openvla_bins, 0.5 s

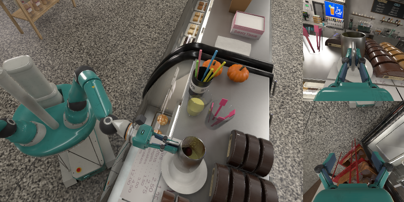R -603 472 681, -3 52 85, 90 -35 24, 96. L 72 153 582, 94 30 -16, -33 72 -61, 8. Camera 1912, 3 -52 -85

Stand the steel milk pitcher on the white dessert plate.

128 128 128 128 128 128 255 125 151 128 152 134 124 1
